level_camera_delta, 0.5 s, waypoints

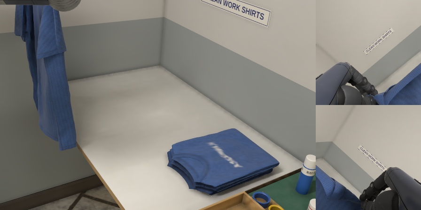R -323 204 1242, 25 94 24, 68 -35 64, 0, tips 15 40 125, 24 50 126, 6 51 125, -10 43 56, -22 42 51. L -450 203 1439, 31 94 15, -85 35 -40, 0, tips 14 -39 125, 25 -48 125, 6 -50 126, -10 -43 56, -22 -42 51. Base. Camera 1692, 3 47 88, 100 -7 0

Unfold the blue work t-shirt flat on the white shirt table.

R498500500500500500500t506541477i494481490m498482488r500500500l500500501 L497500499500500500500t506460477i492519490m497520487r500500500l500500500
